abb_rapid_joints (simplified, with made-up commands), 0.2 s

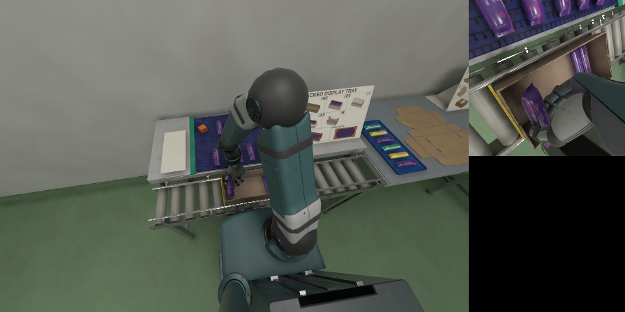R joints -22 25 129 45 91, 324 143 915, -47 46 -75, 10 -82 -56, 29, tips 16 23 124, 21 67 126, 4 67 125. Torso joints 670. Base. Head -7 56. Camera 10 164 1610, 56 -7 -83, -12 -99 0
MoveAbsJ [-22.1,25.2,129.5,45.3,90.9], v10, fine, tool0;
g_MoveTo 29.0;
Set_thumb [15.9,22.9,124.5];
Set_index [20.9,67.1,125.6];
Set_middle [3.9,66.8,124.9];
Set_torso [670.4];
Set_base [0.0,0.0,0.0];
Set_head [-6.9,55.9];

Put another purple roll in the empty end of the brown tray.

MoveAbsJ [-22.5,29.3,129.3,41.4,92.2], v150, fine, tool0;
g_MoveTo 14.2;
Set_thumb [17.1,33.3,122.4];
Set_index [21.1,58.9,123.5];
Set_middle [4.0,64.1,124.0];
